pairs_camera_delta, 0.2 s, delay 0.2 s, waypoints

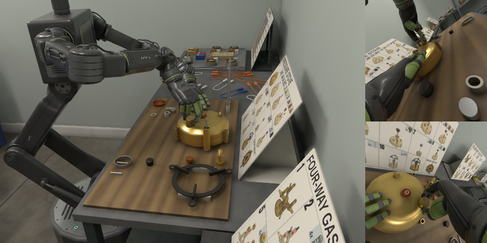R 27 -12 1086, 6 88 47, 66 31 -68, 24, tips 9 28 123, 25 65 125, 8 68 125, -10 43 56, -22 42 51. L 41 -24 1277, 14 99 6, -15 -4 99, 30, tips 55 -104 74, 27 -143 97, 4 -154 101, -18 -145 96, -40 -123 85. Base. Camera 601, -5 -88 -46

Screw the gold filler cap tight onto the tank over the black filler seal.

R: position x=+1 y=+1 z=-1 rotation rx=+0.2 ry=+2.0 rz=+1.2 grip=-17 thumb thumb_x=+15 thumb_y=+32 thumb_z=-13 index index_x=-3 index_y=-14 index_z=-5 middle middle_x=-2 middle_y=-16 middle_z=-6 ring ring_x=+0 ring_y=+1 ring_z=+0 little little_x=+0 little_y=+0 little_z=+0 | L: position x=+1 y=+1 z=+0 rotation rx=+0.0 ry=-0.1 rz=+0.1 grip=-20 thumb thumb_x=+0 thumb_y=+0 thumb_z=+0 index index_x=+0 index_y=+2 index_z=+2 middle middle_x=-1 middle_y=+27 middle_z=+22 ring ring_x=+1 ring_y=+1 ring_z=+2 little little_x=+0 little_y=+0 little_z=+0 | base forward=+0 left=+0 turn_left=-0.1
